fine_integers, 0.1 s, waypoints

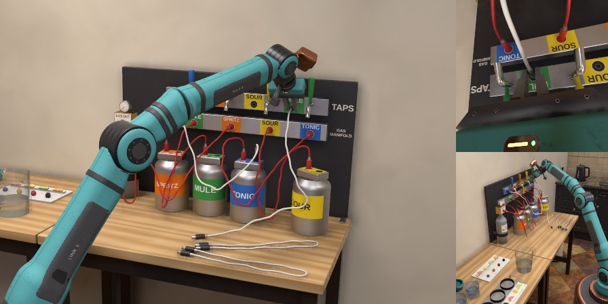R 742 -722 1164, 66 -24 -71, 29 95 -5, 14. Camera -1216 -551 1493, 97 2 -24, 2 -100 3
74231,-72172,116373,3307,23528,-1983,1395

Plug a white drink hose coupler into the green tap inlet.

75681,-72546,116067,3271,23245,-2060,39
